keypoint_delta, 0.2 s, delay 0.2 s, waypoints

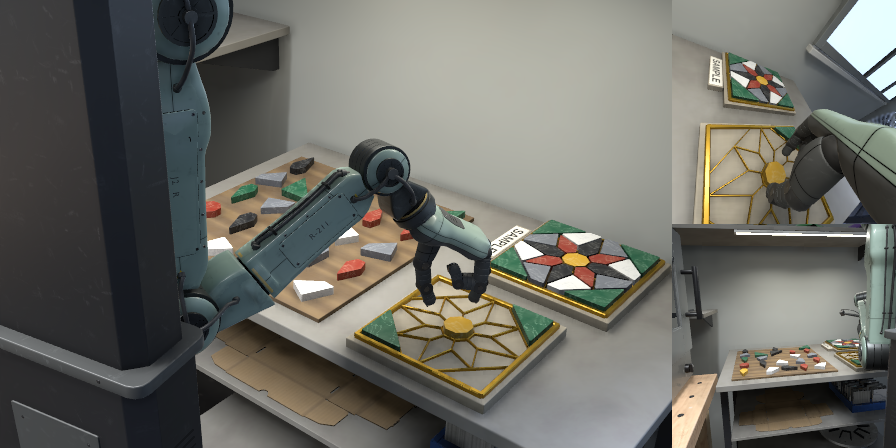R 185 739 1162, 1 100 -1, 99 -1 12, 32, tips 20 21 148, 19 91 150, 8 52 89, -14 48 80. Base. Camera 821, 0 47 88, 100 -1 0

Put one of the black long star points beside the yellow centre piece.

R436487564499499483504500504t500500500i500500500m500500499r500500499 B500500500
